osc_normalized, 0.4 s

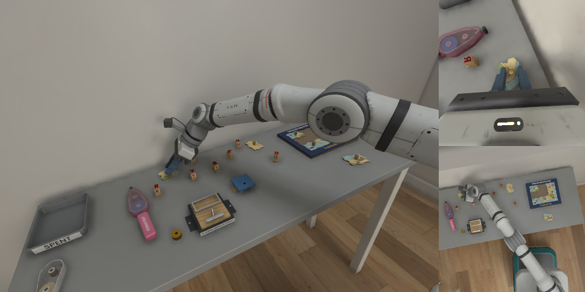R 704 569 21, 7 66 -75, 99 -11 -1, 24. Camera 84 527 465, 83 -19 -53, -28 -96 -9

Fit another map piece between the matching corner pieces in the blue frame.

[0.001, 0.000, 0.003, 0.000, 0.000, 0.000, 1.00]
